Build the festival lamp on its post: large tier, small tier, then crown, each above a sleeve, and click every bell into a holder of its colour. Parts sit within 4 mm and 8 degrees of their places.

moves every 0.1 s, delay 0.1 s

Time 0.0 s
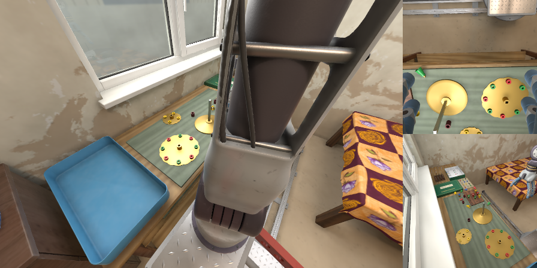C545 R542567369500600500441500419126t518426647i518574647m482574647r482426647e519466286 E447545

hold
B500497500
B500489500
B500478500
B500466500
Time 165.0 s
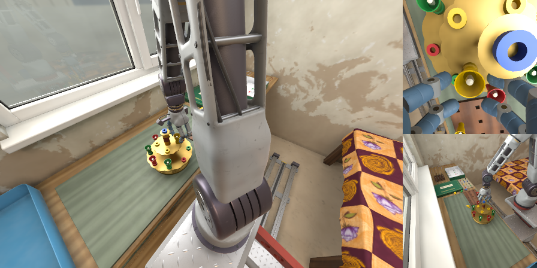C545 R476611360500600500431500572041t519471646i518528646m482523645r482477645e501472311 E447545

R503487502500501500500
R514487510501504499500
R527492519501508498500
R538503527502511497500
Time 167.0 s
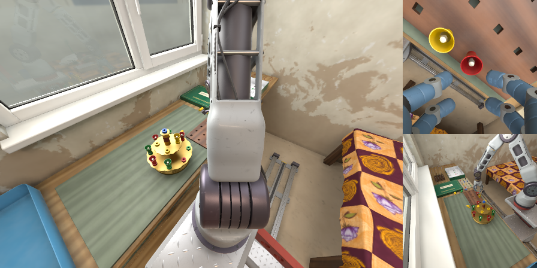C545 R529629399520598503485500599039t519472646i518527647m482527646r482473646e517489345 E447545

hold
R499504501
R498510502
R498517502
R499521502t500501500i500498500m500499500r500501500
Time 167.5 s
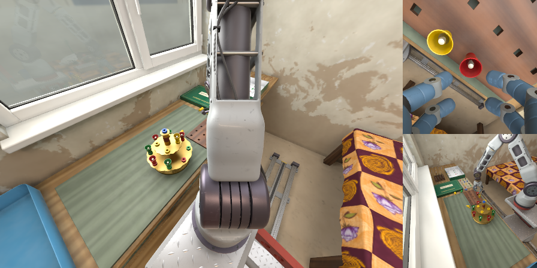C545 R529632400520598503485500599039t519472646i518527647m482527646r482473646e516491347 E447545

R499519501t500505500i500495500m500495500r500504500
R500513500t500508500i500491500m500492500r500508500
R500506500501500500500t500511500i500489500m500489500r500511500
Rt500504499i500493498m500494499r500506499
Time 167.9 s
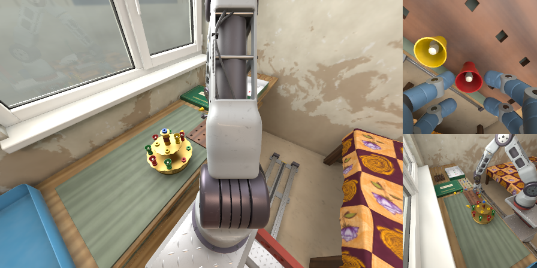C545 R529638400520598503485500599031t519477646i518523647m482523646r482476646e516495351 E447545

Rt500517493i500475489m500476490r500524490
Rt500530483i500457473m500460474r500540475
Rt499539474i500449460m500454462r500546463
Rt499538476i500450462m500464471r500536472
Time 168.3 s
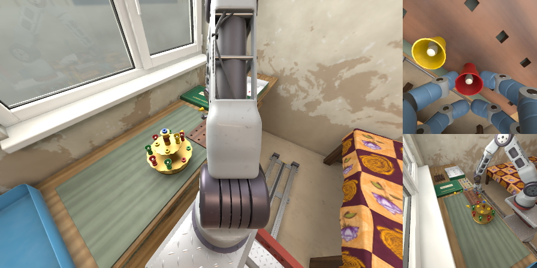C545 R529639400520598504485500599019t519482645i518517645m482505640r482495640e516495351 E447545

Rt500539475i500449460m500464471r500536471
Rt501538476r500536472
hold
hold
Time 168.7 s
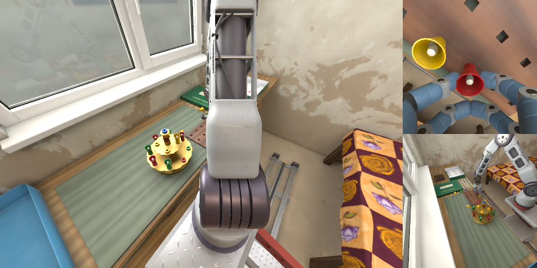C545 R529639400520598504485499599018t519483645i518517645m482504640r482496640e516495351 E447545

R500492501
R500482502500501500500
R497468498500504500500
R491460489500508500500
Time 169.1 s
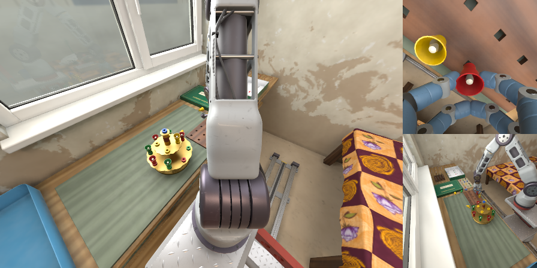C545 R529635400520598504486499599018t519483645i518517645m482505640r482496640e516493349 E447545

R481460474500515500500
R473468462499522500500
R468476455499527500500
R466480454499529500500
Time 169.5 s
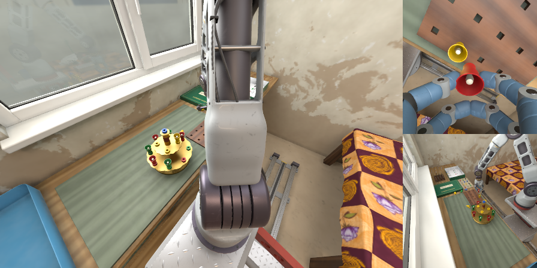C545 R520619389521598498510499600018t519483645i518517645m482505640r482496640e511480332 E447545

R465483453499531500500
R466484453499532500500
R465486453499532500500
R464489453500531500500
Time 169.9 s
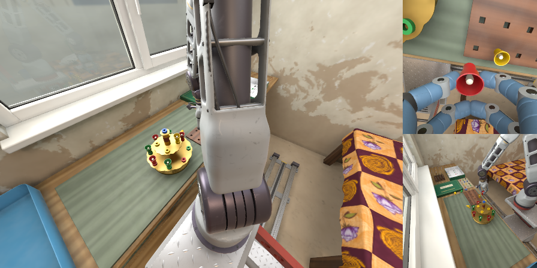C545 R507612369518598490551499586018t519483645i518517645m482505640r482496640e507474319 E447545

R463492453500531500500
R463495452499530500500
R463499454499527501500
R466503458499522501500
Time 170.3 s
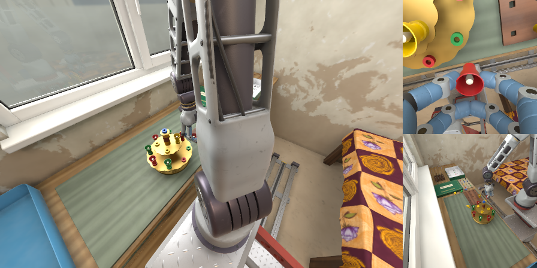C545 R491609349513598483582499558018t519483645i518517645m482505640r482496640e504470308 E447545

R474505468499515501500
R483505479499510501500
R492504490
R497502497500502500500
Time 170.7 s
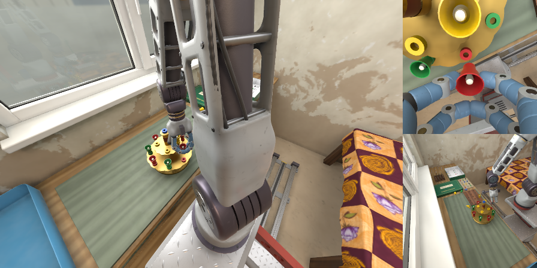C545 R482610337508598481591500540018t519483645i518517645m482505640r482496640e502470305 E447545

hold
hold
R500507501
R500515501
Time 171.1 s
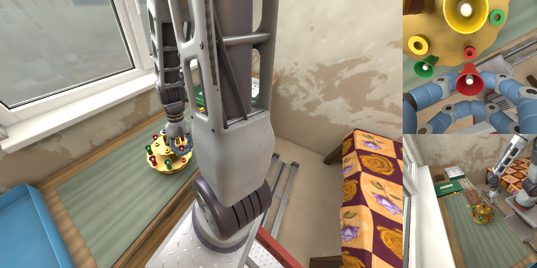C545 R482611337508598481592500540018t519483645i518517645m482505640r482496640e501470306 E447545

R500518501
R500516500
R500513500
R500511500
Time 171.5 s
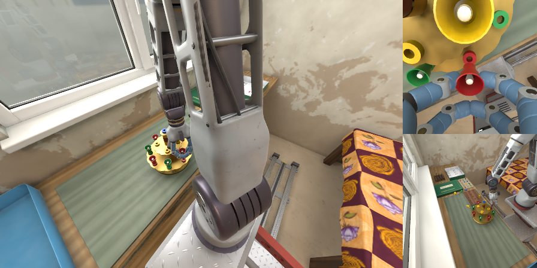C545 R482617337508598481592500540018t519483645i518517645m482505640r482496640e498472311 E447545

R500510500
R500510500
R500508500
R500505501
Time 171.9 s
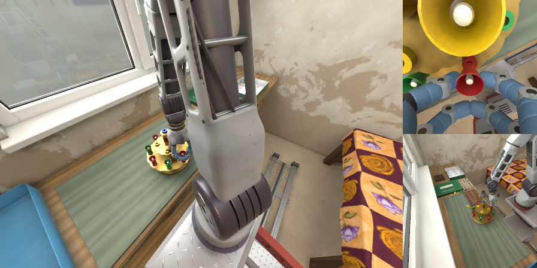C545 R482622337508598481592500540018t519483645i518517645m482505640r482496640e495475316 E447545

hold
R500501500
hold
hold
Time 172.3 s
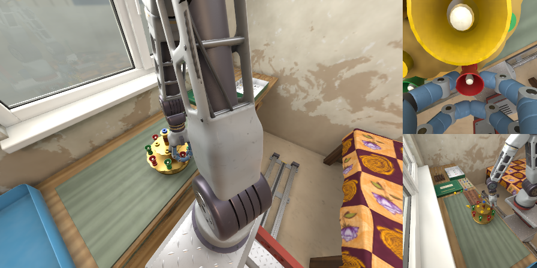C545 R482623337508598481592500540018t519483645i518517645m482505640r482496640e495475316 E447545

R500504500
R500509500
R500511500
R500510500
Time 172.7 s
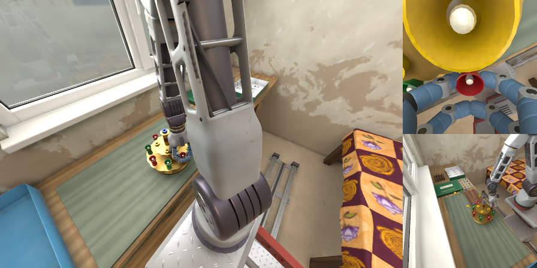C545 R482624337508598481592500540018t519483645i518517645m482505640r482496640e494476318 E447545

R500511500
R500512500
hold
R500511500
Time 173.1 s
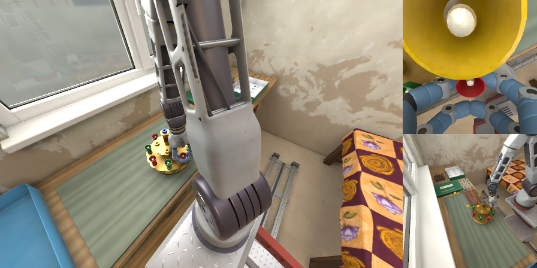C545 R482626338508598482592500540017t519484644i518518645m482505640r482496640e493476319 E447545

hold
hold
R501505501t500529485i500457474m500471480r500529480
R501500502t500510496i500483495m500489495r500511495
R501500502t500500499i500499500m500499500r500501500
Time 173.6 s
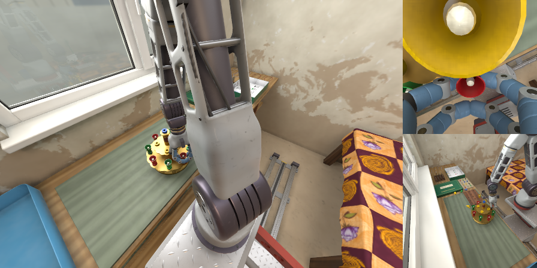C545 R482625338508598482592500540018t519484644i518518645m482505640r482495640e494476318 E447545

Rt500500499i500501500m500500499r500500499
Rt500501499m500500499r500500499
Rt500501500m500500499r500500499
R501501500t500499500i500502500m500501500r500498500
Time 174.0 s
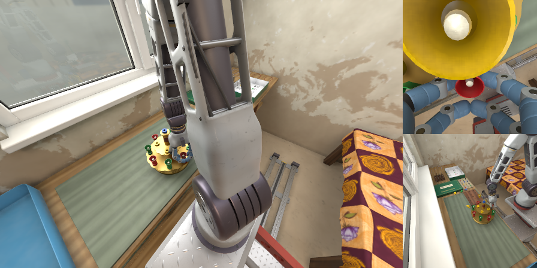C545 R482625338508598481592500540023t519481644i518520646m482507641r482493641e494476319 E447545

Rt500494501i500505500m500509502r500491502
Rt500491502i500507501m500514504r500485504
Rt500491502i500505501m500515505r500485505
Rt500493502m500512504r500488504
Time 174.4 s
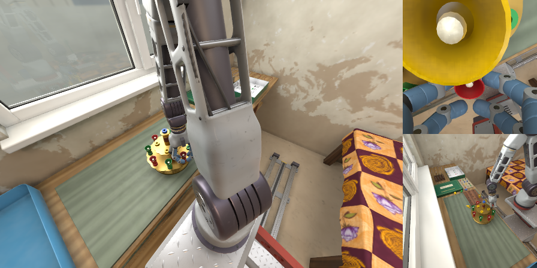C545 R482625338508598481592500540034t519475645i518525646m482516644r482484644e494476319 E447545

Rt500495501m500507502
Rr500496501
R499499500m500502500
R499493500
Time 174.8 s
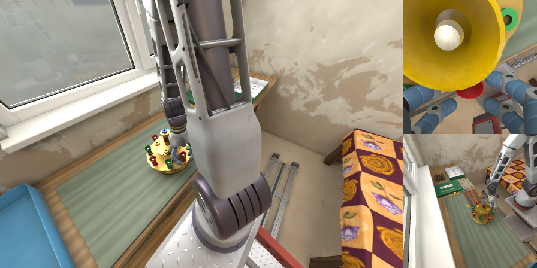C545 R482625338508598481592500540040t519470647i518526646m482525646r482475647e494476319 E447545

R500483500t500497500i500501500m500502500r500498500
R504468501501501501500t499498500
R510456503502503501500t500502500
R527461507503505501500t500504500i500501500
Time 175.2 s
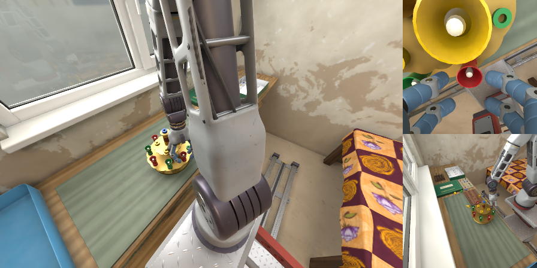C545 R483618338508598481592500540043t519468647i518526646m482527646r482473647e498473312 E447545

R544478513504506501500t500505500
R554500518505507501500t500503500
R553517523505507501500
R545527532505507501500
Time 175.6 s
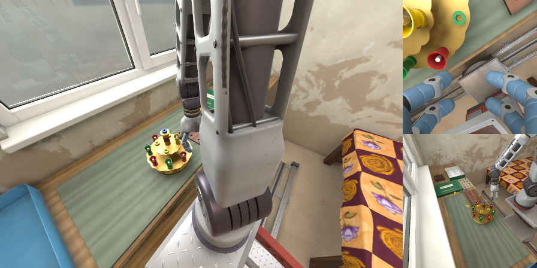C545 R500609345504599487595500531039t518472647i518527647m482527646r482473647e512469304 E447545

R538530541506507501500
R528530549506506501500
R521530554506506500500
R514528555505506500500
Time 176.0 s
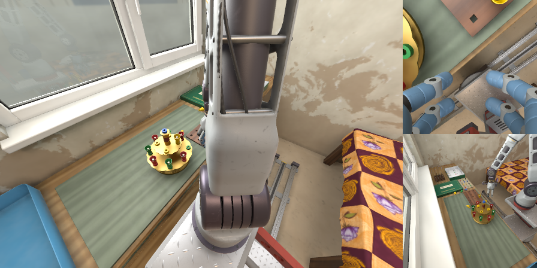C545 R514621362500600494598501522039t518473647i518527647m482527646r482473647e516476324 E447545

R509525551504505500500
R505519540503503500500
R503513527503502500500
R501506514
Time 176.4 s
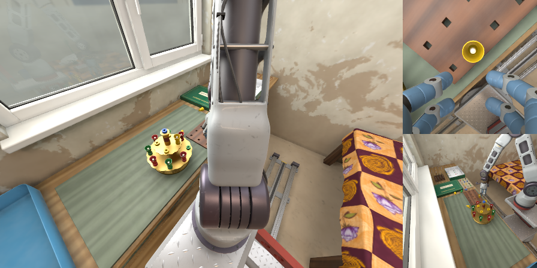C545 R518629381500600498599500516039t518473647i518527647m482527646r482473647e517484338 E447545

hold
hold
hold
R500505502
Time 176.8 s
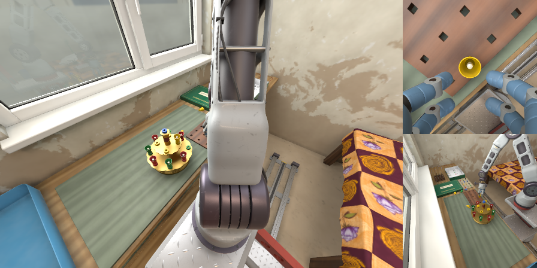C545 R518630383500600500599500515039t518473647i518527647m482527646r482473647e517484339 E447545

R500510504
R500517504
R500521502500500499500t500502500i500498500m500499500r500502500
R500519501t500506500i500495500m500495500r500505500
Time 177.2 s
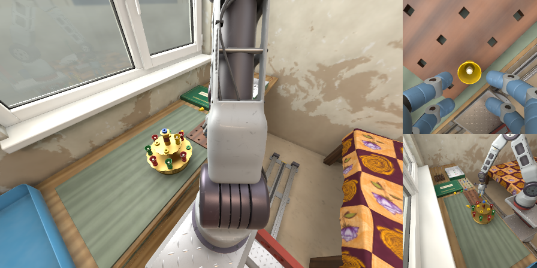C545 R518635384500600500599500515039t518473647i518527647m482527646r482473647e517489344 E447545

R500513500t500509500i500492500m500492500r500509500
R500506500t500511500i500489500m500489500r500511500
Rt500505500i500495500m500495500r500505500
Rt500501500i500498500m500495500r500505500
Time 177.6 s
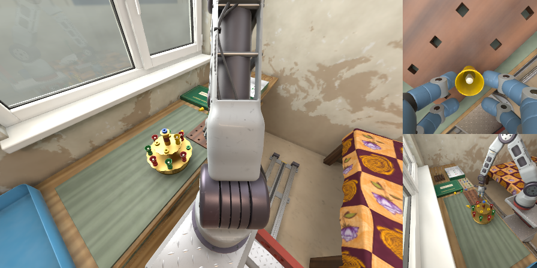C545 R518640384501600500599499515022t518482647i518520647m482519647r482481647e517491347 E447545

Rt500509497i500488496m500490497r500510497
Rt500524489i500467484m500470485r500531484
Rt500536478i500452467m500457469r500544468
Rt500534479i500453468m500466474r500535474
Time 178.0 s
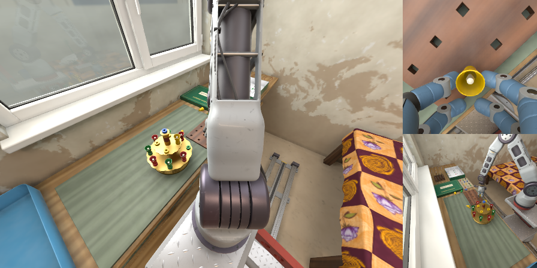C545 R518640384501600500599499515020t518483647i518519647m482508643r482493643e517491347 E447545

Rt500531483i500457474m500472482r500528482
Rt500528485i500459476m500475484r500525484
Rt500527486i500459477m500475485r500525485
R500499500t500531483i500455472m500471481r500529480
R501491501t500538475i500447459m500463470r500537469
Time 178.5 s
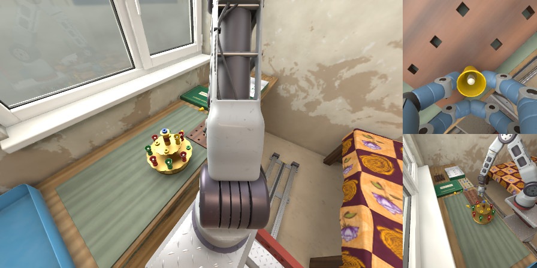C545 R518640384501600500599499515018t518485646i518519646m482505642r482496642e517491347 E447545

R502481501500501500500t500539474i500446457m500461468r500538467
R501465500501506500500
R497452498502511500500r500538467
R490444493504518501500
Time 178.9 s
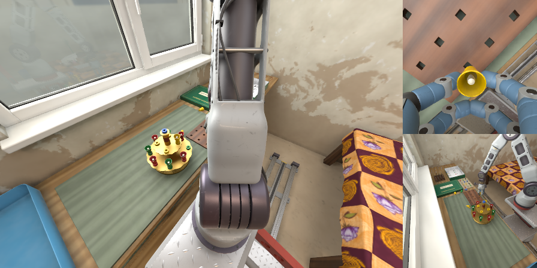C545 R518627384501600501600499507018t518485646i518519646m482505641r482496641e517483336 E447545

R483444486505524501500
R474449477504526502500
R466457469502524502500
R460468462499520502500
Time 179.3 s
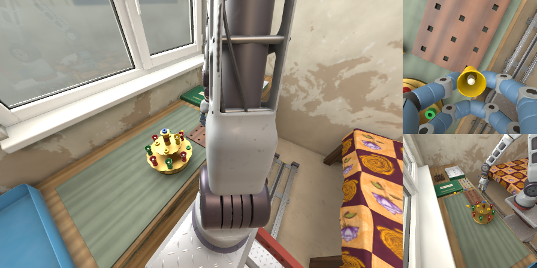C545 R508606376500600507596502474018t518485646i518519646m482505641r482496641e514471311 E447545

R456476457497517502500
R454484455496514501500
R453487454496511500500
R453489454496507500500
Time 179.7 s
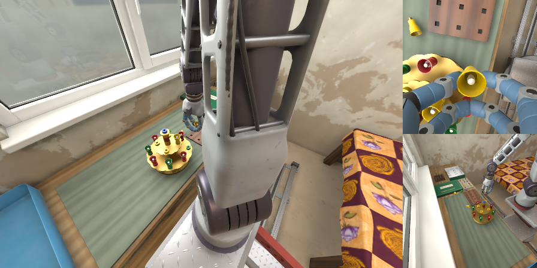C545 R490598357500600504589502454018t518485646i518519646m482505641r482496641e511467294 E447545

R453490453
R452491454498499501500
R452493457498495500500
R452499470
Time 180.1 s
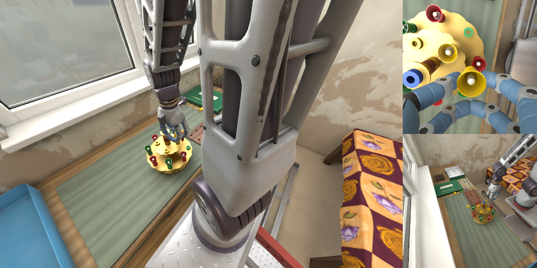C545 R473594341500600502588500453018t518485646i518519646m482505641r482496641e512466285 E447545

R455506485
R470511502
R487511513
R498507512
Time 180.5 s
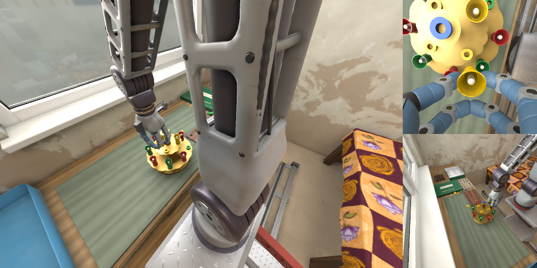C545 R459597336501600501590500456018t518485646i518519646m482505641r482496641e506466288 E447545

R500503506
hold
hold
R501506501
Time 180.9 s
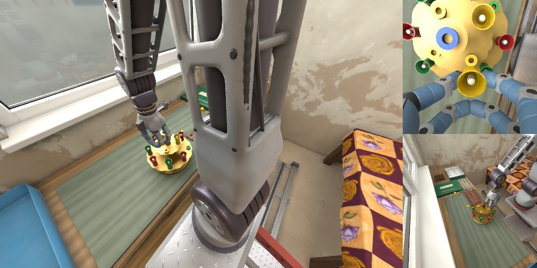C545 R459598338500600500590500456018t518485646i518519646m482505641r482496641e504467291 E447545

R501513502499500500500
R502517503
R502516502499500500500
R501513501
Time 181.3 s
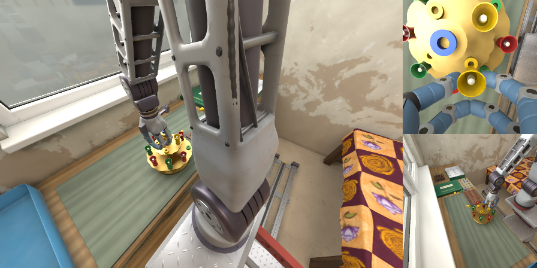C545 R459604339500600499590499456018t518485646i518519646m482505641r482496641e500468296 E447545

R501511500
R500510500
R500509500
R500507500
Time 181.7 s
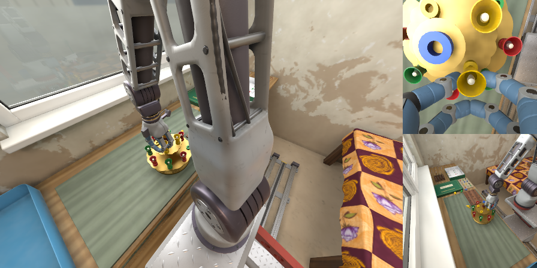C545 R459608339500600499590499456018t518485646i518519646m482505641r482496641e497469299 E447545

R500505500
hold
hold
hold
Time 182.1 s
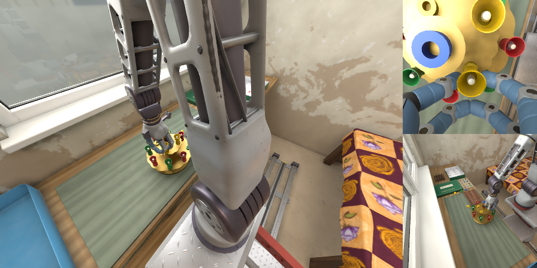C545 R459609339500600499590499456018t518485646i518519646m482505641r482496641e496470300 E447545

R500504500
R500509500
R500511500
R500511500
R500512500
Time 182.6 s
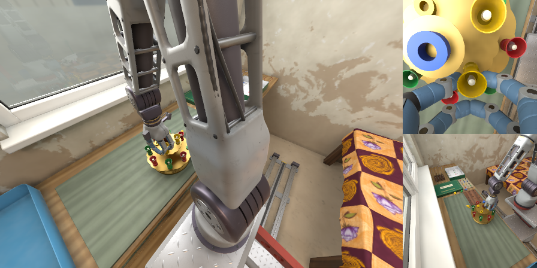C545 R459611339501600500590499456017t518486645i518519646m482505641r482496641e495470301 E447545

R499513500
hold
Ri500445460
hold
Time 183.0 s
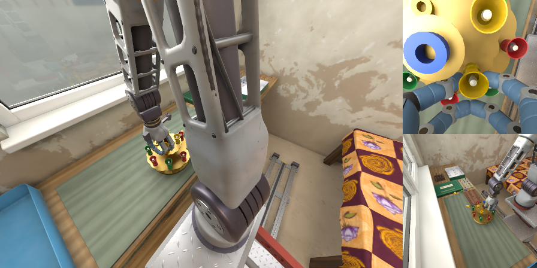C545 R459612340501600500590499456017t518488644i518521645m482505641r482496641e494471302 E447545

hold
R500504500t500520490i500466485m500478486r500522486
R501500500t500499500i500499501m500499500r500501500
R501500500m500500501r500500501
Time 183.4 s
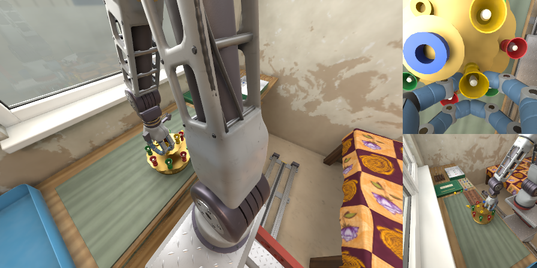C545 R460611339501600500590499456018t518487644i518521646m482505642r482495642e495470301 E447545

Ri500499500m500500499r500500499
R500501500499500500500t500500499i500499499m500500499r500500499
Ri500500499m500500499r500500499
Rt500496500i500503499m500504500r500496500
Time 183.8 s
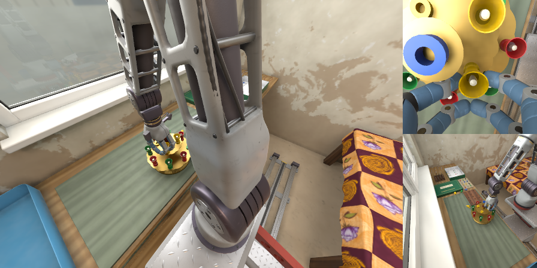C545 R460611339501600499590499456023t518485644i518523646m482507642r482493642e495470301 E447545

Rt500489502i500508500m500515503r500485503
Rt500486502i500510500m500517503r500483503
Rt500491502i500506501m500515504r500485504
R500499500t500497501i500501501m500509502r500491502
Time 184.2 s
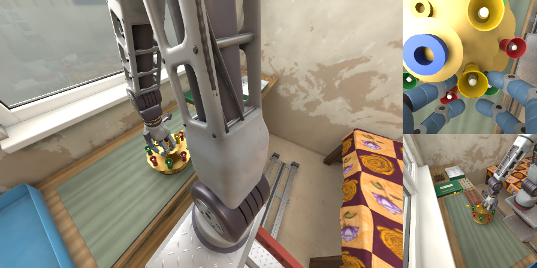C545 R460611339501600499590499456041t518473646i518531646m482520645r482480645e495470301 E447545

R500493500i500498500r500495501
R500484500i500496500
R500470500r500498500
R500458501m500501500
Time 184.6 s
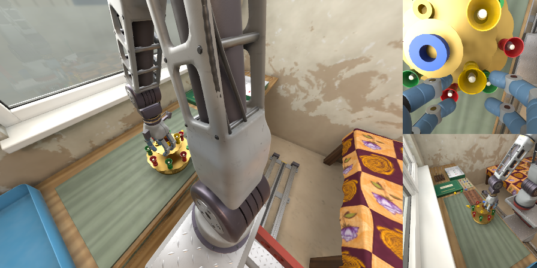C545 R460607339501600499590499456041t518473646i518529646m482526646r482474646e499468297 E447545

R500452500
R499453500
R500464500
R500476501
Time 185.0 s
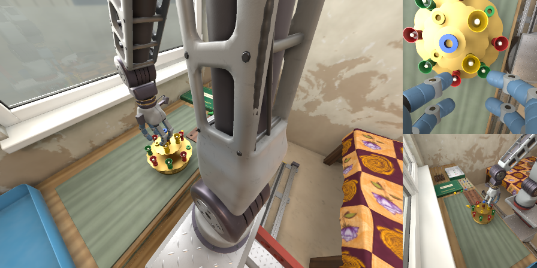C545 R460588339501600499590499456039t518473646i518528646m482527646r482473646e510466285 E447545

R500489501
hold
hold
hold
